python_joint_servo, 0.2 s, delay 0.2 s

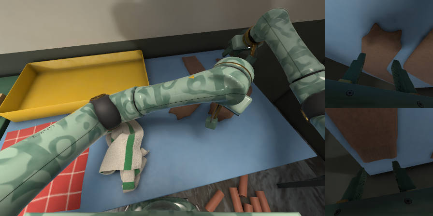R joints 80 32 -41 63 75 -88 32, 765 -324 853, 55 8 -83, -16 99 0, 50. L joints 78 -13 -72 92 71 -106 77, 469 -215 856, 37 -43 -83, 73 68 -2, 50. Torso joints 183. Base. Camera 211 0 1203, 57 0 -82, 0 -100 0
right.servo_j([1.392, 0.565, -0.714, 1.102, 1.313, -1.530, 0.555])
right.gripper.move(0.050)
left.servo_j([1.361, -0.224, -1.250, 1.609, 1.242, -1.857, 1.343])
left.gripper.move(0.050)
torso.move(0.183)
base.move(0.000, 0.000, 0.000)

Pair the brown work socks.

right.servo_j([1.369, 0.564, -0.716, 1.103, 1.296, -1.501, 0.546])
left.servo_j([1.337, -0.216, -1.269, 1.603, 1.206, -1.824, 1.326])
